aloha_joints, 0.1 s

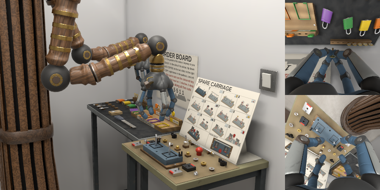R joints 13 -19 -1 130 0 -111 -97, 374 -303 184, 0 0 -100, 10 100 0, 78, tips 0 -49 179, 49 0 179, 0 48 179, -48 0 179. L joints 11 18 1 86 1 -95 -58, 699 367 156, 15 0 -99, -69 71 -10, 2, tips 0 11 178, 11 1 177, 0 -11 178, -11 -1 178. Torso joints 679. Base. Camera -354 -1538 598, 46 86 -23, 88 -47 0
[0.200, 0.308, 0.016, 1.500, 0.024, -1.655, -1.004, 0.01, 0.000, 0.011, 0.178, 0.011, 0.001, 0.177, 0.000, -0.011, 0.178, -0.011, -0.001, 0.178, 0.233, -0.323, -0.015, 2.264, -0.004, -1.938, -1.693, 0.40, 0.000, -0.049, 0.179, 0.049, 0.000, 0.179, 0.000, 0.048, 0.179, -0.048, 0.000, 0.179, 0.679, 0.000, 0.000, 0.000]

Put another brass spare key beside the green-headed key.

[0.138, 0.289, -0.011, 1.531, 0.017, -1.723, -0.915, 0.00, 0.000, -0.003, 0.170, -0.006, 0.000, 0.166, 0.001, 0.009, 0.164, 0.010, 0.001, 0.164, 0.233, -0.323, -0.015, 2.264, -0.004, -1.938, -1.693, 0.40, 0.000, -0.049, 0.179, 0.049, 0.000, 0.179, 0.000, 0.049, 0.179, -0.048, 0.000, 0.179, 0.679, 0.000, 0.000, 0.000]
